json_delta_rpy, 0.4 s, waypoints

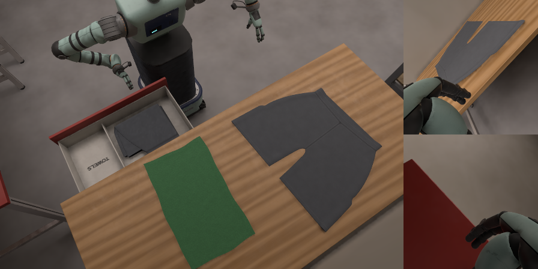R 202 -284 86, 82 0 -57, 57 -1 82, 46, tips 13 10 104, 18 69 105, 4 68 105. L 435 350 341, 0 0 -100, -100 0 0, 81, tips 13 10 103, 18 -89 104, 3 -90 105. Base. Camera 1177 -360 1424, -35 18 -92, 52 85 -3

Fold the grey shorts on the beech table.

{"right": {"position": {"x": 0.5, "y": 2.0, "z": 0.7}, "rotation": {"roll": -0.1, "pitch": 0.0, "yaw": 0.0}, "thumb": {"thumb_x": 0.2, "thumb_y": -0.3, "thumb_z": -0.1}, "index": {"index_x": 0.0, "index_y": 0.2, "index_z": 0.0}, "middle": {"middle_x": 0.0, "middle_y": 0.5, "middle_z": -0.4}}, "left": {"position": {"x": 0.7, "y": 2.7, "z": -1.3}, "rotation": {"roll": -0.1, "pitch": 0.0, "yaw": 0.0}}, "base": {"forward": -1.1, "left": 118.4, "turn_left": 0.1}}
